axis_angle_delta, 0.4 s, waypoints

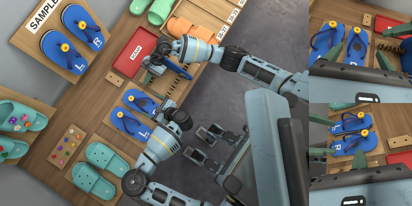R 578 -11 115, -5 74 -67, 100 7 0, 0. L 488 63 118, 77 6 -64, 8 -100 0, 96. Base. Camera 387 173 1101, 9 -13 -99, -80 -60 0

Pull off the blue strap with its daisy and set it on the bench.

right position: -0.3 2.9 -4.1; rotation: 0.17 0.79 -0.59 0.9; gripper: 0.0
left position: 1.7 0.5 -3.8; rotation: -0.39 -0.18 -0.90 1.0
base: 0.0 0.0 0.0
